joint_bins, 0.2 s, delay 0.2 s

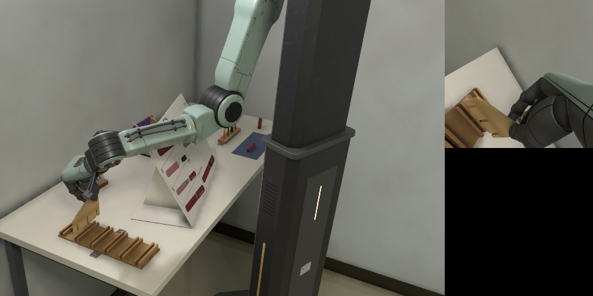R joints -88 14 76 -46 -90 53, 250 456 120, 21 -38 -90, 90 44 3, 0, tips 20 46 148, 32 63 149, 5 64 149, -14 50 68. Torso joints 843. Base. Camera -762 905 817, 66 -61 -45, -65 -75 6

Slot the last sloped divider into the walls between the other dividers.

145 108 164 137 142 89 0 128 128 128 128 128 128 128 128 128 128 128 128 128 128 128 128
